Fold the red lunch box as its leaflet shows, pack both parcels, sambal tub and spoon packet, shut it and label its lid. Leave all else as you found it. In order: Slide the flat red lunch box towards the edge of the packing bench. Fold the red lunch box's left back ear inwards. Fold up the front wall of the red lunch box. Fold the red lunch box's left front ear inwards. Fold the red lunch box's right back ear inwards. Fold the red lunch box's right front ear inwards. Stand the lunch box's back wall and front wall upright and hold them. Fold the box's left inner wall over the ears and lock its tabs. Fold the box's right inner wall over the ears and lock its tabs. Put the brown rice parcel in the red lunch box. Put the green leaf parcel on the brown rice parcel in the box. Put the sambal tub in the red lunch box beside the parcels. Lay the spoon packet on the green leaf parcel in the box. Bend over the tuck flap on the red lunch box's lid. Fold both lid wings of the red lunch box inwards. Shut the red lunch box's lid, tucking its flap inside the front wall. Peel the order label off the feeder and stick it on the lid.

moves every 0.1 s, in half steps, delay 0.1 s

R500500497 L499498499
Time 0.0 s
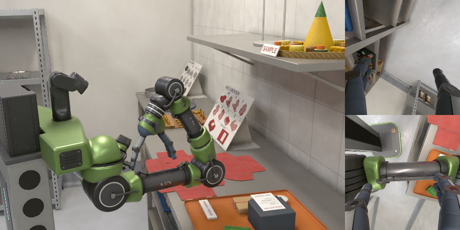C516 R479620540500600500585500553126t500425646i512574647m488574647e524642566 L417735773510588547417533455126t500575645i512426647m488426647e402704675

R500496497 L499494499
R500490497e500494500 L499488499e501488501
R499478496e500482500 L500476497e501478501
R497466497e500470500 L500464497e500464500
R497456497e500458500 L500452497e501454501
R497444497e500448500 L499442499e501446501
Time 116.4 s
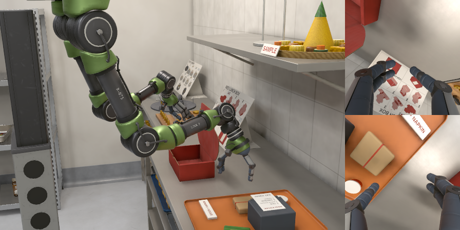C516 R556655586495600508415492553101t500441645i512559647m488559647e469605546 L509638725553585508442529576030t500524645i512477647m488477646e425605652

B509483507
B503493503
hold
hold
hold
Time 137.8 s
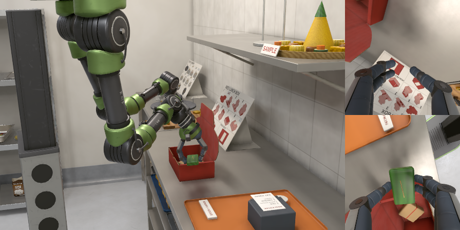C516 R515650616508600497400508502043t500470645i512531646m488531647e456609539 L512638722553585509440529575030t500524645i512477647m488477646e430605647

R489512624497428503500
R495516624497430506500
R499518626497430508500
R505516626500434511500
R511514624502436511500
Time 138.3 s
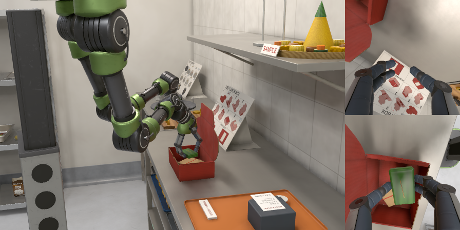C516 R513653642506600496412504453043t500470645i512531646m488531647e460605554 L512638722553585509440529575030t500524645i512477647m488477646e430605647

R513508608505446512500
R512502581505460509500
R509498551505474506500
hold
R501498507
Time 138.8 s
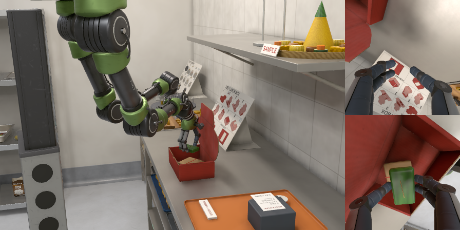C516 R515655661500600499431499427043t500470645i512531646m488531647e468597569 L512638722553585509440529575030t500524645i512477647m488477646e430605647

hold
hold
R500498497501500501500
hold
hold
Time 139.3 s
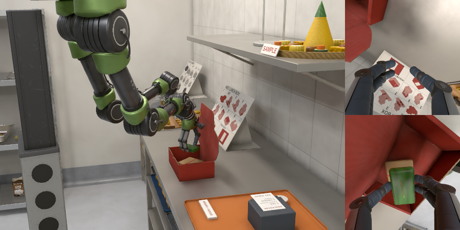C516 R515655662500600500432500427043t500470645i512531646m488531647e468596570 L512638722553585509440529575030t500524645i512477647m488477646e430605647

R497498497
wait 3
R497498497
hold
hold
R497510497
R497524497
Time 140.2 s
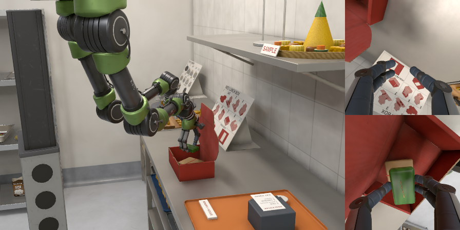C516 R515655662500600500432500427043t500470645i512531646m488531647e468596570 L512638722553585509440529575030t500524645i512477647m488477646e430605647

R497548497
R499566499
R500566497
R500554497
R500534497
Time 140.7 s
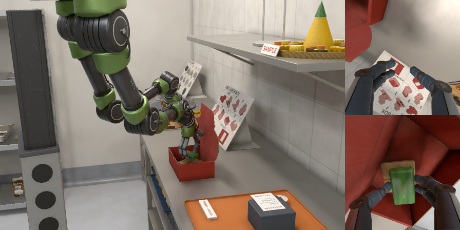C516 R514665662499600500432499427043t500470645i512531646m488531647e469595571 L512638722553585509440529575030t500524645i512477647m488477646e430605647

R499520499
hold
R499502499
hold
hold
